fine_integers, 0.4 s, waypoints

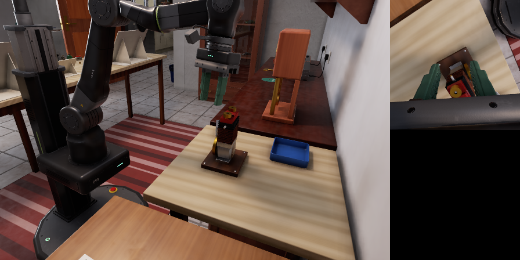R 616 7 243, -4 -15 -99, -95 31 -1, 43. Base. Camera 871 -540 448, -43 78 -45, 87 49 2
61550,696,24269,17667,-24494,1516,4250,0,0,0

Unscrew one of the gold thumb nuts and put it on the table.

63479,5619,24846,13748,-28237,70,4250,-35,-6,-1
